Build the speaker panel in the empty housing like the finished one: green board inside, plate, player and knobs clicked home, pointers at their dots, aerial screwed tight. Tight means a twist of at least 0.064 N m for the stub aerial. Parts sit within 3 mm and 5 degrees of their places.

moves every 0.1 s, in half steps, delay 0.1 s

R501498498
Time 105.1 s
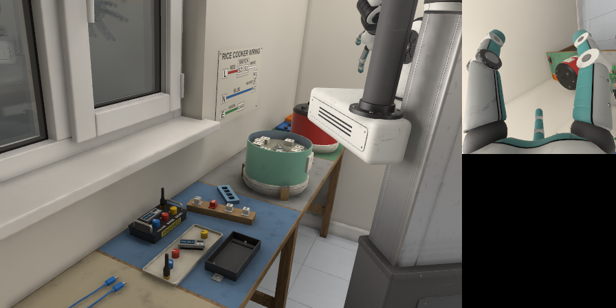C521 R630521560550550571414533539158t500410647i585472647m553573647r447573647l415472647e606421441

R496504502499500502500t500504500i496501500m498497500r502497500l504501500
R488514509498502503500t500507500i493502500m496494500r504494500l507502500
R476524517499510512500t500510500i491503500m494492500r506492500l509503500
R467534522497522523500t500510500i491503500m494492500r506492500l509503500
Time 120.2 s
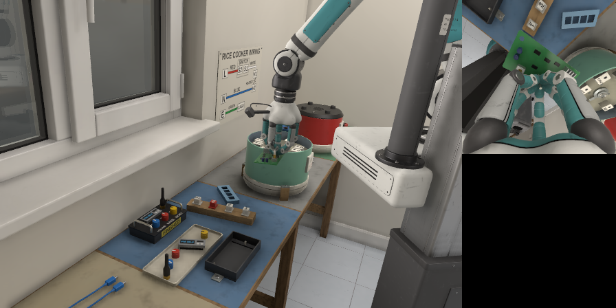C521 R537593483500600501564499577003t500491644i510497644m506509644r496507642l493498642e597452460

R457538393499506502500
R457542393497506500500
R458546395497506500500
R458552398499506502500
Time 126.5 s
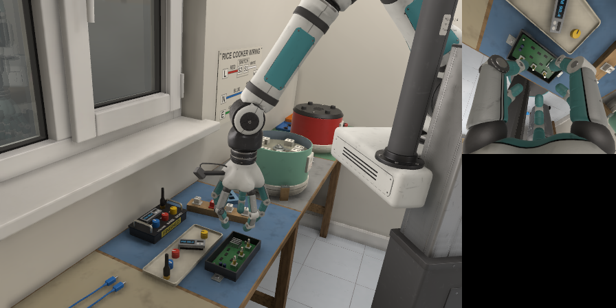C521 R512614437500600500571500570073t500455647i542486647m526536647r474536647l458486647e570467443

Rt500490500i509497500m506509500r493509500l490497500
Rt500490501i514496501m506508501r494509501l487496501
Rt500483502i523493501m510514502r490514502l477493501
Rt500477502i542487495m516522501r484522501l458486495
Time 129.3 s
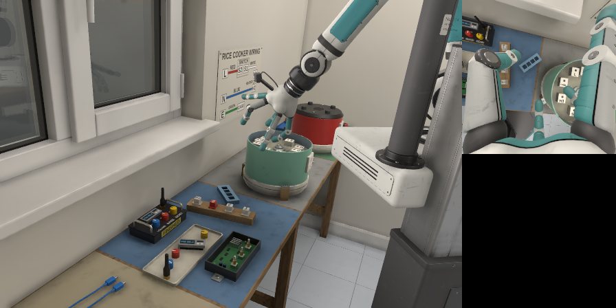C521 R529577517453582533586534538107t500437647i610464632m536550647r464549647l392465634e612448459

R524486593504514498500t500499500i503499497
R523488587501514498500
R526490599501518498500i503499497
R530492613500520497500
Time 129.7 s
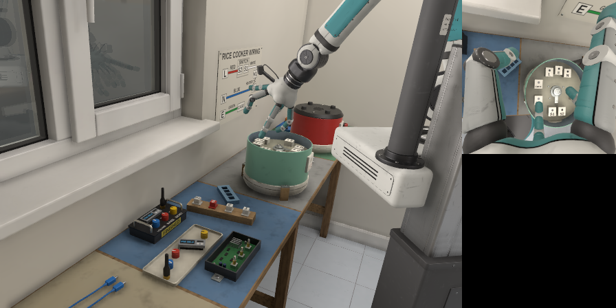C521 R533575536458582539590532528111t500436647i611464631m537551647r463551647l393465634e610449465

R531494622495520493500
R530498623489520489500
R530502623480520484500
R528506619475520480500
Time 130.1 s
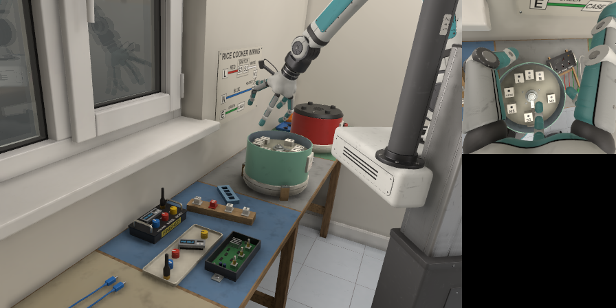C521 R539575563471589536596526512111t500436647i611464631m537551647r463551647l393465634e605454478

R526512612471520479500
R523518603468520480500
R521522593469518481500
R520528582472514483500
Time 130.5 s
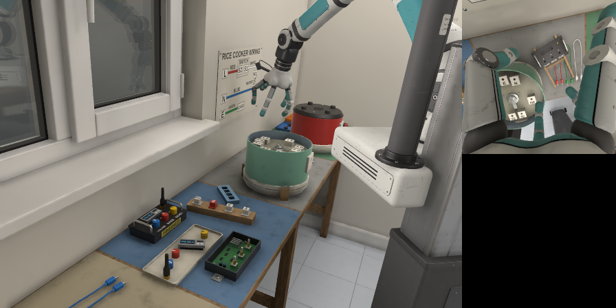C521 R545580586490598517599512493111t500436647i611464631m537551647r463551647l393465634e597468499

R517532575476512486500
R517550572480512490500
R515576571486512492500
R513598551494508495500
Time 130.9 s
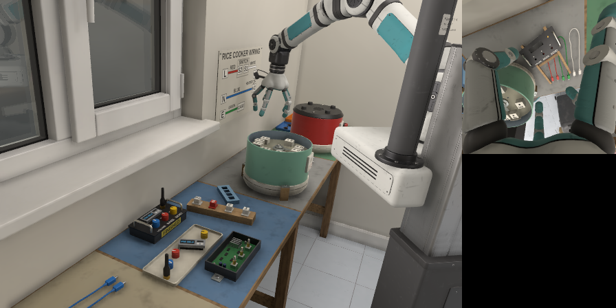C521 R548592602500600501598500483111t500436647i611464631m537551647r463551647l393465634e592490517

R507610526
R502606507
R501598498502500501500
R501580498
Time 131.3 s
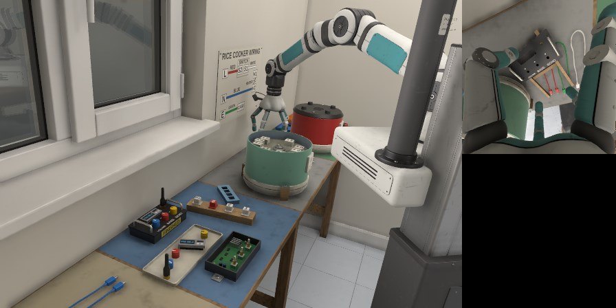C521 R549615605501600499598499481111t500436647i611464631m537551647r463551647l393465634e590506524

R503564500
R501542498
R502526497
R501510498
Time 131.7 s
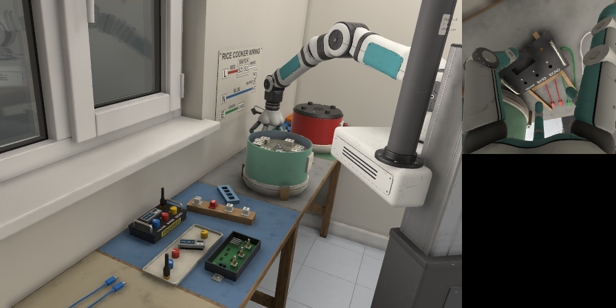C521 R549626605500600500598500481111t500436647i611464631m537551647r463551647l393465634e589513526

hold
hold
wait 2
R502496497
hold
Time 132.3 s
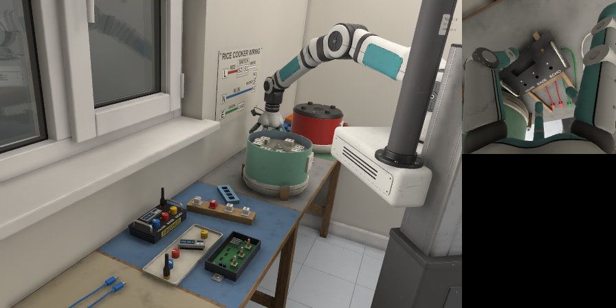C521 R549627605500600500598500481111t500436647i611464631m537551647r463551647l393465634e589513526

R502496497
hold
hold
R501506496
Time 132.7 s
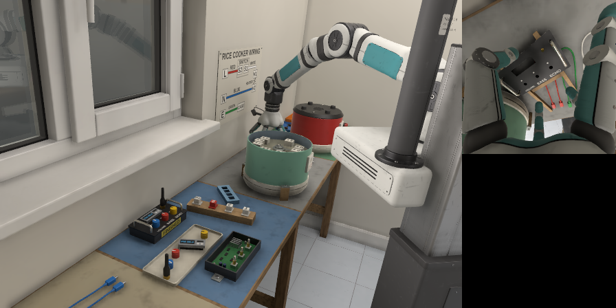C521 R549627605500600500598500481111t500436647i611464631m537551647r463551647l393465634e589513526

R499514492
R497526488
R495532483
R497538488
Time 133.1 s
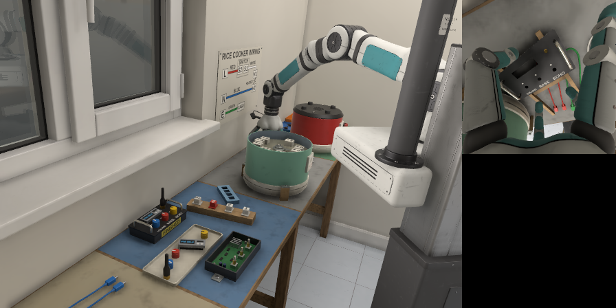C521 R548633603500600500598500481111t500436647i611464631m537551647r463551647l393465634e588515526

R499538494500500503500
R502528497
R504516498
R503506500
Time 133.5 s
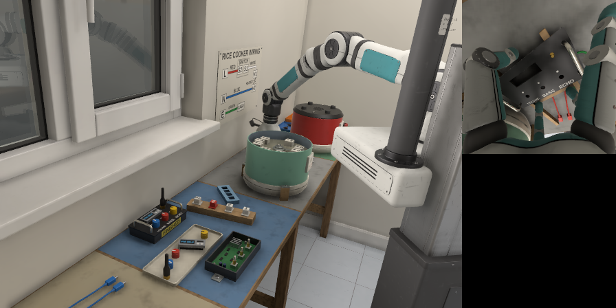C521 R548639602499600500598501481111t500436647i611464631m537551647r463552647l393465634e587519527

hold
hold
Rt500501500i502499498m499498500r501499500l494498495
Rt500505500m497495500r503496500
Rt500508500m495493500r505493500
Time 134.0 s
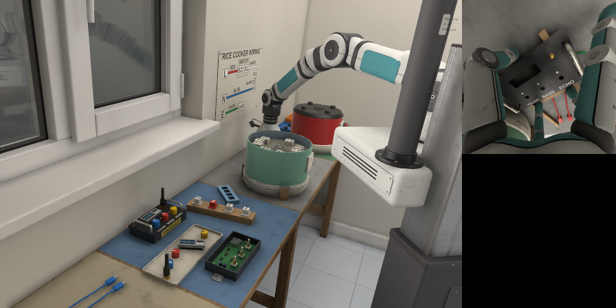C521 R548639602500600500598500481111t500437647i612464631m537551646r462551647l391464633e587520527

Rt500510500m497495500r507491500
Rt500504500m497496500r503496500
Rt500499500m497496500r500501500
hold
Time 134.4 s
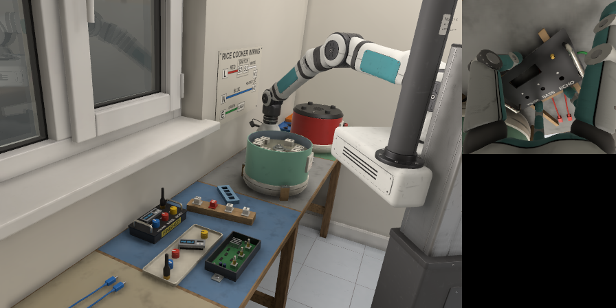C521 R548639603500600500598500481100t500442647i612463630m533546646r465548647l389464631e587520527

Rt500502500m500499500r501499500
Rt500507499i499500501m499497500r503496500l500500499
Rt500510499i496501504m497495500r505493500l503501503
R501498498t500510499i493502506m496493500r505492500l506502505
R501488498i493503506m495492499r505491499l506502505
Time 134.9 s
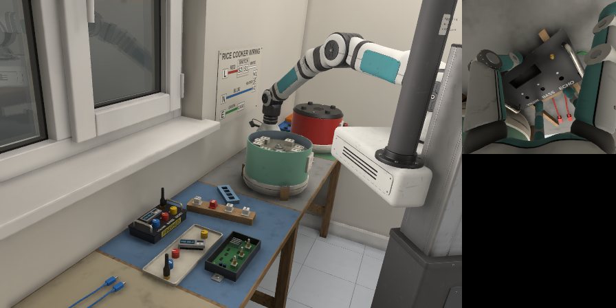C521 R548639602500600500598500481097t500445647i609464633m533546646r466547647l393465634e587520527

R501472498t500510499i494502505l506502504
R503452500i494502505l506502504
R504444498i494502504l505502504
R502460497i496501503l506502504
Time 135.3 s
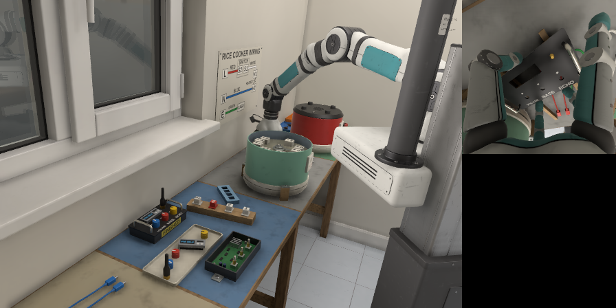C521 R548631602499600500598501481096t500444647i601467639m532545646r467547647l400467639e588513525

hold
Ri497501502r503492499l501501501
Ri499500500l501501501
R503494500l501500500
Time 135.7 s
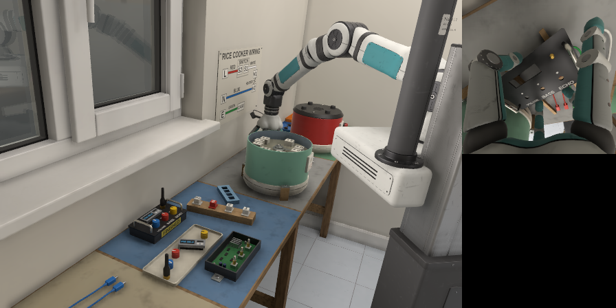C521 R548629602499600500598501481096t500444647i598468641m532545646r467546646l403469642e588512525

R503480500i499500500m497493499l498499499
R501458498i496502502l499499499
R501424498i495502503r503492499l501500500
R501396498i495502503l501500500
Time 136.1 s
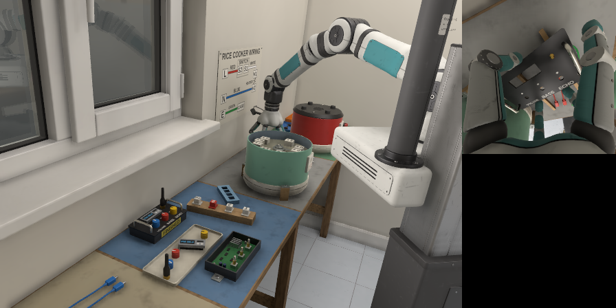C521 R548621602499600500598501481096t500444647i595469642m532545646r467546646l404469642e589506524

R502378497i495501502l502501501
R502376494m498492499l503501502
R498380480
R494392462498494499500i499501501r502492499
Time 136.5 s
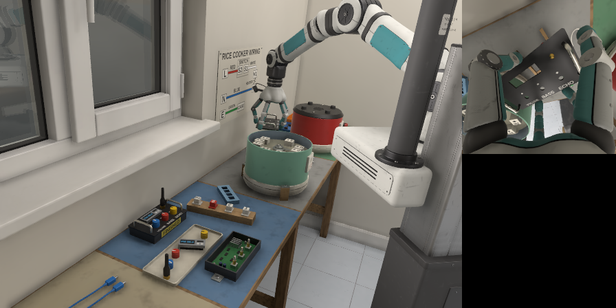C521 R548595601499600500598501481096t500444647i590470644m532545646r467546646l407470644e592491517

R491422447500470497500
R488456437500442500500
R486476433500430500500
R488482432500428500500
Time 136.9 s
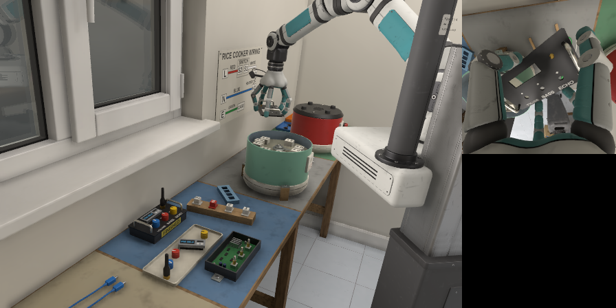C521 R544583586500600501597500524096t500444647i589471645m532545646r466546646l408470644e592478508

R488486432498428499500
R488488432498428499500
R488492432499428502500
R489494430499428502500
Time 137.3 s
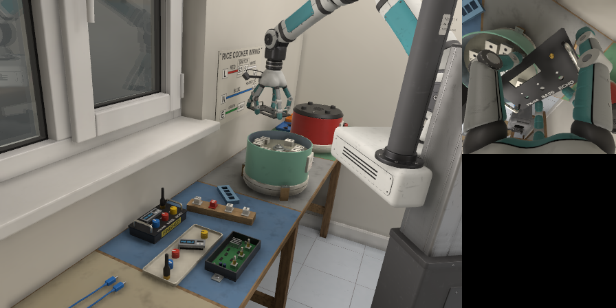C521 R542581573500600500575500566096t500444647i589471645m532545646r466546646l408470644e593470499

R488496432500428500500
R486496430500428500500
R486498430498428499500
R487500429498428499500
